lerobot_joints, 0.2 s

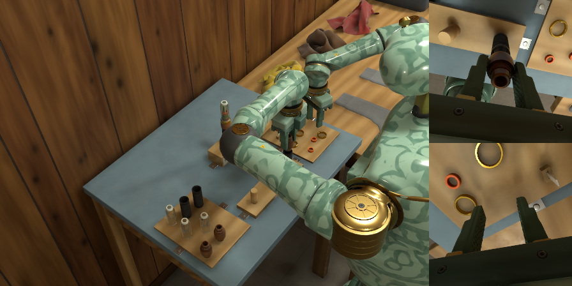R joints 90 56 -103 104 -124 88 -46, 451 -300 36, -2 -1 -100, 93 -36 -1, 40. L joints 96 -3 -96 83 121 -101 117, 418 -89 117, 0 0 -100, -1 -100 0, 32. Torso joints 351. Base. Camera -117 784 1097, 50 -52 -69, -77 -63 -8
{"right_j1.pos": 89.7, "right_j2.pos": 56.4, "right_j3.pos": -103.2, "right_j4.pos": 103.9, "right_j5.pos": -123.8, "right_j6.pos": 88.1, "right_j7.pos": -45.8, "right_grip.pos": 37, "left_j1.pos": 95.9, "left_j2.pos": -3.3, "left_j3.pos": -96.3, "left_j4.pos": 82.9, "left_j5.pos": 121.5, "left_j6.pos": -101.0, "left_j7.pos": 116.7, "left_grip.pos": 29, "t1.pos": 350.5, "forward.pos": 0.0, "left.pos": 0.0, "turn_left.pos": 0.0}

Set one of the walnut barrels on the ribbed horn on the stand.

{"right_j1.pos": 89.7, "right_j2.pos": 56.4, "right_j3.pos": -103.2, "right_j4.pos": 103.9, "right_j5.pos": -123.8, "right_j6.pos": 88.1, "right_j7.pos": -45.8, "right_grip.pos": 37, "left_j1.pos": 95.4, "left_j2.pos": -3.4, "left_j3.pos": -96.5, "left_j4.pos": 82.9, "left_j5.pos": 120.8, "left_j6.pos": -100.6, "left_j7.pos": 116.6, "left_grip.pos": 0, "t1.pos": 350.5, "forward.pos": 0.0, "left.pos": -0.2, "turn_left.pos": 0.0}
